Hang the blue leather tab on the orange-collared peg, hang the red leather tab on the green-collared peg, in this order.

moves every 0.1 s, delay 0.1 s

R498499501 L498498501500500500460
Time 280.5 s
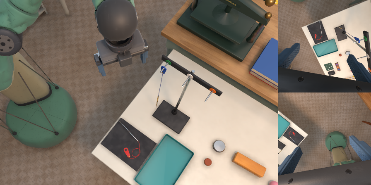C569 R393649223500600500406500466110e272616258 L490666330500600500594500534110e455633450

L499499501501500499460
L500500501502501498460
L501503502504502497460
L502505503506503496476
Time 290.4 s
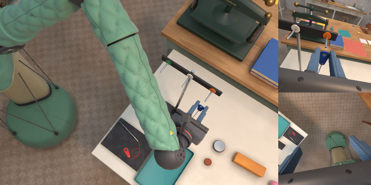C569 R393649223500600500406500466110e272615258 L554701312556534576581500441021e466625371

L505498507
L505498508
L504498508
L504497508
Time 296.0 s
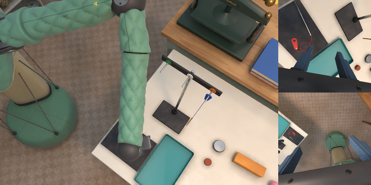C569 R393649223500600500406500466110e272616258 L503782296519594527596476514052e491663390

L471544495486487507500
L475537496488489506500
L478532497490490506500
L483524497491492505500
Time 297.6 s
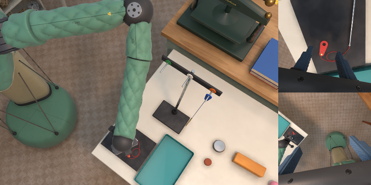C569 R393649223500600500406500466110e272616258 L485811291499600500589501546052e497683395

L498511501
L498515501500501499500
L498517501
L498515501
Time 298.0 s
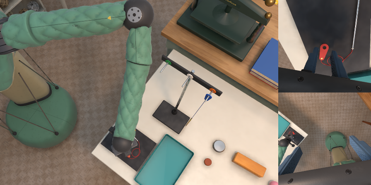C569 R393649223500600500406500466110e272616258 L485817291500600500589500545028e497684392

L499513502500500500500
L499508502
L499505501
L499502501
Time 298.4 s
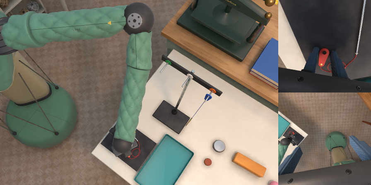C569 R393649223500600500406500466110e272616258 L484823292500600500589500545028e498685388

L499500501
hold
L499499501500500500491
hold
hold
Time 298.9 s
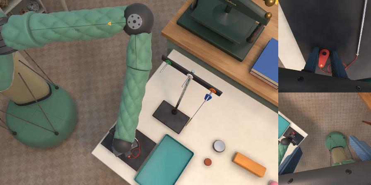C569 R393649223500600500406500466110e272616258 L484823292500600500589500545028e498685387

hold
hold
hold
L499497501500500500490
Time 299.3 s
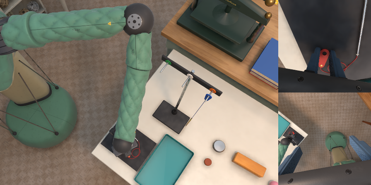C569 R393649223500600500406500466110e272616258 L484823292500600500589500545021e498685387

L499494501500500499490
L499488502500500499490
L498483504
L498479507
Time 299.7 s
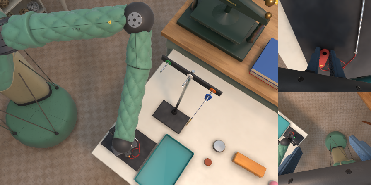C569 R394649222500600500406500466110e272616258 L484821292500600500589499545021e498685388

L499475508
L499471510500503500500
L500468513501506500500
L501467514501508500500
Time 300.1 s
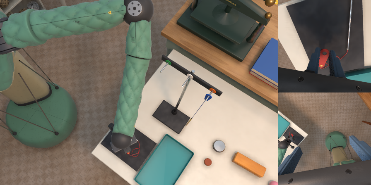C569 R393649223500600500406500466110e272616258 L484811295500600500591500542021e497684398

L502467515501509500500e499512530
L503468515500510500500e499518531
L502471515500511500500e499519528
L502472514500511500500e497506519
